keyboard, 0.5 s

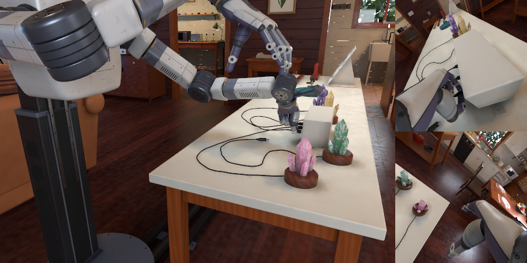R 122 77 626, 0 100 0, 90 0 -44, 96, tips 15 -12 123, 21 106 124, 4 106 125, -13 107 122, -28 104 102. L 357 364 1018, 17 98 -5, -32 1 -95, 1, tips 16 -35 106, 19 -56 108, 7 -45 63, -10 -43 56, -22 -42 51. Base. Camera 396, 0 33 94, 100 1 0

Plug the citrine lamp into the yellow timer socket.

L> d4 s2 x1 thumb 2 -13 -9 index 3 11 -10
